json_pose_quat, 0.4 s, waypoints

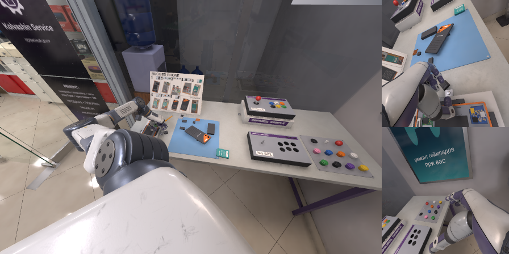R 529 -133 417, 58 58 -57, 73 -68 7, 96, tips 15 -12 123, 21 106 124, 4 106 125, -13 107 122, -28 104 102. L 225 663 42, -9 -9 -99, -91 40 5, 20, tips 16 -23 107, 17 -71 107, 7 -44 74, -10 -40 66, -21 -39 59. Base. Head 57 46. Camera 93 68 671, 37 58 -72, 84 -54 0
{"right": {"position": [0.529, -0.133, 0.417], "rotation": [0.158, -0.806, -0.370, -0.435], "gripper": 0.096, "thumb": [0.015, -0.012, 0.123], "index": [0.021, 0.106, 0.124], "middle": [0.004, 0.106, 0.125], "ring": [-0.013, 0.107, 0.122], "little": [-0.028, 0.104, 0.102]}, "left": {"position": [0.225, 0.663, 0.042], "rotation": [0.064, 0.545, -0.836, 0.012], "gripper": 0.020, "thumb": [0.016, -0.023, 0.107], "index": [0.017, -0.071, 0.107], "middle": [0.007, -0.044, 0.074], "ring": [-0.010, -0.040, 0.066], "little": [-0.021, -0.039, 0.059]}, "base": [0.000, 0.000, 0.000], "head": [1.002, 0.804]}

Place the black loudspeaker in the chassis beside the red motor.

{"right": {"position": [0.529, -0.133, 0.416]}, "left": {"position": [0.256, 0.659, 0.024], "rotation": [0.053, 0.769, -0.637, 0.006], "thumb": [0.016, -0.022, 0.107], "ring": [-0.010, -0.040, 0.065]}}
